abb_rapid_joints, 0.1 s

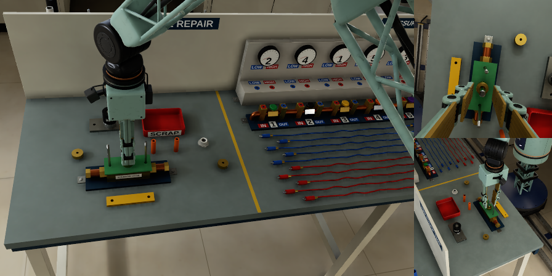R joints -39 48 91 0 41 -51, 702 536 107, 1 0 -100, 100 0 1, 43. Torso joints 157. Camera 5 567 876, 66 -23 -71, -21 -97 12
MoveAbsJ [-38.7,47.8,90.7,-0.4,41.1,-50.8], vmax, fine, tool0;
g_MoveTo 42.5;
Set_torso [156.9];

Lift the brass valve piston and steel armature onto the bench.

MoveAbsJ [-38.6,49.4,90.7,0.0,39.7,-51.2], vmax, fine, tool0;
